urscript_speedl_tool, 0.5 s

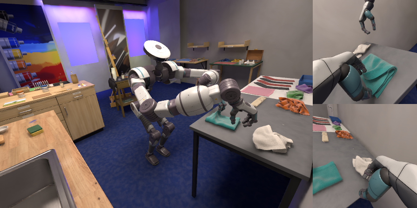R 424 452 684, -3 96 27, 99 7 -14, 37, tips 21 29 153, 29 87 155, 6 86 154. L 430 535 1021, 8 99 -15, -48 17 86, 59, tips 21 -18 153, 30 -98 155, 6 -98 154. Base. Camera 1407, -3 41 91, 100 8 0

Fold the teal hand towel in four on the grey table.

speedl(in_tool([0.000, 0.000, 0.000, 0.00, 0.00, 0.00]), a=5) # right
rq_move(175) # right
set_thumb([0.000, 0.000, 0.000]) # right
set_index([0.000, 0.000, 0.000]) # right
set_middle([0.000, 0.000, 0.000]) # right
speedl(in_tool([-0.004, -0.078, 0.009, -0.18, -0.02, -0.22]), a=5) # left
rq_move(42) # left
set_thumb([0.000, 0.035, 0.000]) # left
set_index([0.000, -0.033, 0.000]) # left
set_middle([0.000, -0.034, 0.000]) # left
set_base([0.000, 0.000, 0.000])
